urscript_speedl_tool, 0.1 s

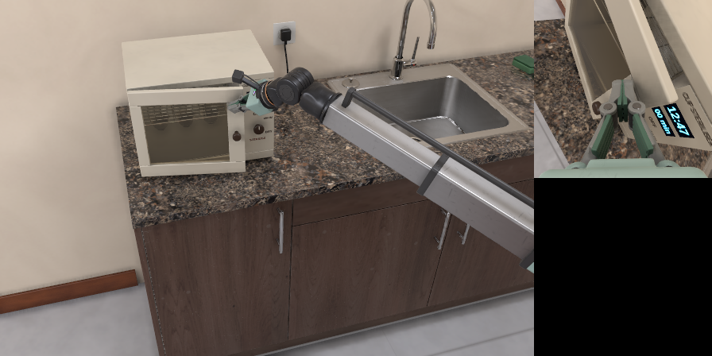R -85 754 1277, -66 55 51, 24 -49 84, 0. Base. Camera 1007, 0 61 79, 100 0 0

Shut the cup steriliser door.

speedl(in_tool([-0.008, 0.074, 0.059, 0.00, 0.00, 0.00]), a=5)
rq_move(255)
set_base([0.000, 0.000, 0.00])
